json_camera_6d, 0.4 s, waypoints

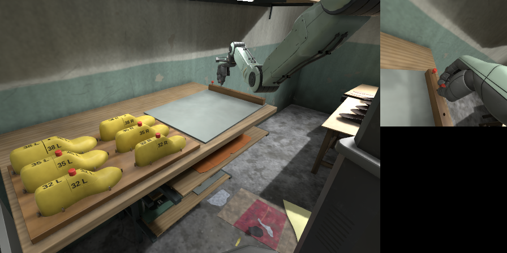R 196 -282 1265, -4 80 60, -14 -60 79, 4, tips 20 44 148, 31 67 150, 7 68 149, -13 48 75. Base. Camera 444, 2 -88 -48
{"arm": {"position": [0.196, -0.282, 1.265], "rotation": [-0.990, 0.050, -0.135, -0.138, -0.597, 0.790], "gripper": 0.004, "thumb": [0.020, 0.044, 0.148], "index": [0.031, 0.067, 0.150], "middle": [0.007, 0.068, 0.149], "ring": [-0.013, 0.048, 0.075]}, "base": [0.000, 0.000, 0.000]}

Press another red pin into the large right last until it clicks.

{"arm": {"position": [0.188, -0.338, 1.222], "rotation": [-0.988, 0.056, -0.146, -0.150, -0.598, 0.787], "gripper": 0.000, "thumb": [0.021, 0.060, 0.142], "index": [0.029, 0.059, 0.147], "middle": [0.007, 0.060, 0.145], "ring": [-0.013, 0.050, 0.070]}, "base": [0.000, 0.000, 0.000]}
